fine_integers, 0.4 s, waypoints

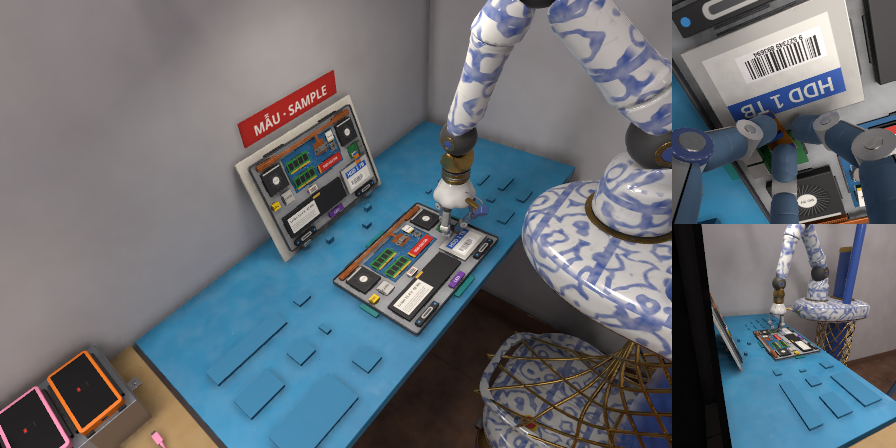R 381 90 32, -1 0 -100, 77 64 -1, 12, tips 0 -14 147, 13 7 147, -12 7 146. Base. Camera 4 794 775, 56 -49 -67, -74 -67 -12
38112,9049,3173,-13352,-28400,79,1248,0,-1424,14656,1271,746,14655,-1171,721,14632,0,0,0

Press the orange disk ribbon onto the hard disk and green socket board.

38204,9062,2843,-15709,-27168,78,1385,0,-1454,14677,1297,773,14670,-1370,720,14631,-2,10,0
